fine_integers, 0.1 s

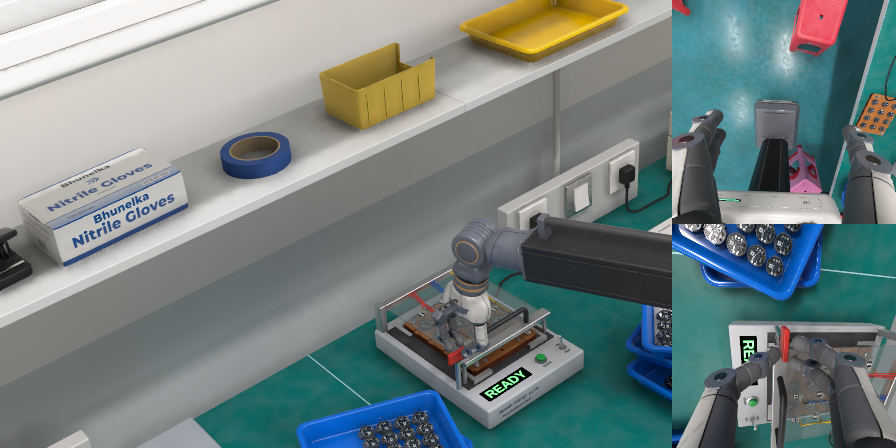R 262 -858 148, 5 -18 -98, 10 -98 18, 9, tips 0 -12 145, 12 17 147, -12 11 145. L 546 -63 454, 0 0 -100, 0 -100 0, 126, tips 0 75 145, 12 -74 147, -12 -74 147. Camera 1216 274 1350, -46 -72 -53, -80 59 -11
26240,-85846,14810,29551,1571,565,930,0,-1234,14484,1152,1668,14707,-1151,1144,14470,54609,-6257,45399,-31393,3,23,12610,0,7516,14544,1151,-7410,14652,-1152,-7410,14652

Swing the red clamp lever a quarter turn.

23834,-82640,16159,28714,935,318,0,0,-34,13984,1152,368,14307,-1151,444,14270,54594,-6210,45408,-31409,4,10,12610,0,7516,14544,1151,-7410,14652,-1152,-7410,14652
